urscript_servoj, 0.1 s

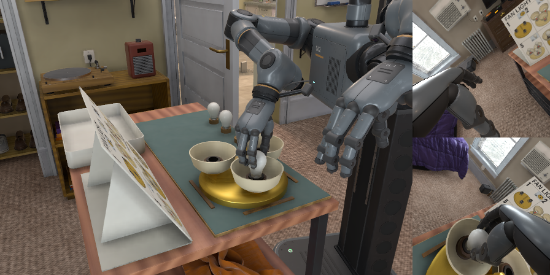R joints 104 13 -86 99 63 -60 77, 424 286 126, -1 0 -100, 73 68 0, 40, tips 17 19 123, 26 75 125, 6 75 124, -13 42 58. L joints -24 67 65 121 75 -101 21, 351 572 277, 0 0 -100, -94 -35 1, 96, tips 17 13 122, 29 -106 123, 6 -107 125, -18 -107 121. Torso joints 574. Camera 631 1011 518, -11 -90 -41, -99 13 -3
servoj([1.8191, 0.2281, -1.5074, 1.7280, 1.0958, -1.0388, 1.3417]) # right
rq_move(150) # right
set_thumb([0.017, 0.019, 0.123]) # right
set_index([0.026, 0.075, 0.125]) # right
set_middle([0.006, 0.075, 0.124]) # right
set_ring([-0.013, 0.042, 0.058]) # right
servoj([-0.4173, 1.1761, 1.1295, 2.1071, 1.3101, -1.7543, 0.3646]) # left
rq_move(0) # left
set_thumb([0.017, 0.013, 0.122]) # left
set_index([0.029, -0.106, 0.123]) # left
set_middle([0.006, -0.107, 0.125]) # left
set_ring([-0.018, -0.107, 0.121]) # left
set_torso([0.574])

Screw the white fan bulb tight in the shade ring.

servoj([1.8725, 0.0965, -1.4971, 1.6377, 1.1157, -1.3383, 1.7681]) # right
rq_move(188) # right
set_thumb([0.018, 0.038, 0.120]) # right
set_index([0.025, 0.064, 0.123]) # right
set_middle([0.006, 0.064, 0.122]) # right
servoj([-0.4175, 1.1767, 1.1270, 2.1073, 1.3092, -1.7525, 0.3658]) # left
